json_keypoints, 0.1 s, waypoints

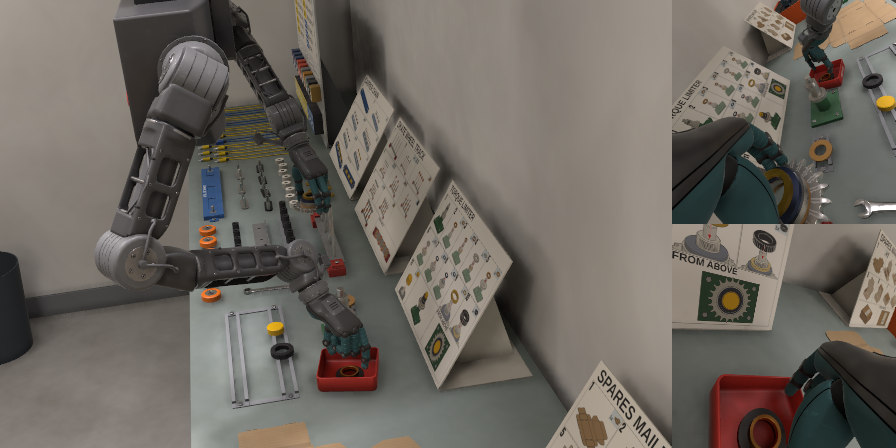R 260 -286 51, 0 0 -100, 64 -77 0, 46, tips 15 7 121, 15 91 125, 6 44 74, -10 40 66. L 261 177 198, 1 -1 -100, -43 90 -1, 82, tips 15 2 125, 23 -95 125, 6 -96 126, -10 -43 56. Camera 85 -1766 1024, 11 90 -41, 98 -16 -9
{"right": {"points": [259.3, -286.4, 170.5, 238.6, -260.8, 50.5, 280.6, -311.6, 50.5], "thumb": [15.0, 6.6, 121.1], "index": [15.4, 91.0, 124.9], "middle": [5.8, 43.9, 74.3], "ring": [-9.9, 40.0, 66.2]}, "left": {"points": [259.8, 178.1, 317.7, 239.0, 223.4, 197.3, 282.8, 131.4, 198.2], "thumb": [15.3, 1.6, 124.7], "index": [22.9, -94.8, 125.4], "middle": [6.1, -95.8, 125.7], "ring": [-10.0, -43.0, 55.6]}}

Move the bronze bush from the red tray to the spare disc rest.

{"right": {"points": [260.2, -286.6, 164.5, 243.6, -267.0, 44.5, 277.1, -306.6, 44.6], "thumb": [16.0, 15.5, 107.1], "index": [16.4, 78.0, 108.0], "middle": [5.9, 43.5, 75.0], "ring": [-9.9, 40.0, 66.3]}, "left": {"points": [259.6, 177.9, 319.1, 242.1, 216.4, 198.7, 279.5, 137.9, 199.5], "thumb": [17.4, -46.8, 117.9], "index": [19.8, -67.0, 124.4], "middle": [6.9, -72.0, 123.3], "ring": [-9.9, -42.6, 55.9]}}
